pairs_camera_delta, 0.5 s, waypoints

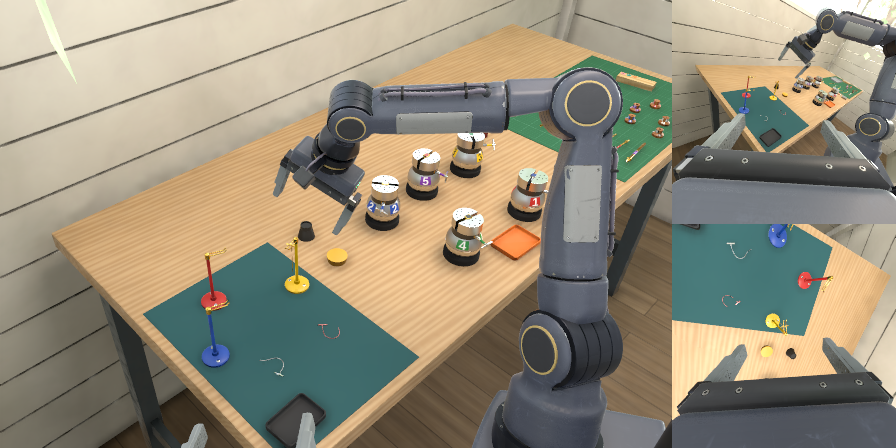R -46 -28 1062, -31 60 74, -84 -54 8, 110. L -89 222 667, 8 -39 92, 98 -15 -15, 110. Camera 880, 2 -77 -63

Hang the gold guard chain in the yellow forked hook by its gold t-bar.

R: position x=+2 y=-1 z=-3 rotation rx=+0.2 ry=-0.6 rz=+0.6 grip=+1 | L: position x=-1 y=+0 z=+1
